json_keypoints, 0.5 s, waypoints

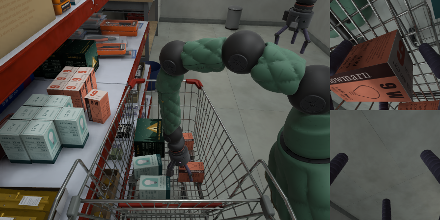R 492 55 1091, 0 0 -100, 0 100 0, 102. L 236 447 592, 1 -26 -97, -4 97 -26, 96. Camera -471 515 1474, 80 3 -60, 6 -100 2
{"right": {"points": [492.7, 55.2, 1211.0, 492.4, -6.0, 1091.1, 492.4, 116.0, 1090.8]}, "left": {"points": [235.0, 478.0, 707.7, 233.5, 503.1, 576.8, 238.5, 391.2, 606.6]}}

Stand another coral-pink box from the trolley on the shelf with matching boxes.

{"right": {"points": [492.6, 55.2, 1210.9, 492.5, -5.9, 1091.0, 492.5, 116.1, 1090.9]}, "left": {"points": [235.0, 477.8, 707.7, 234.2, 491.0, 580.1, 238.0, 403.3, 603.3]}}
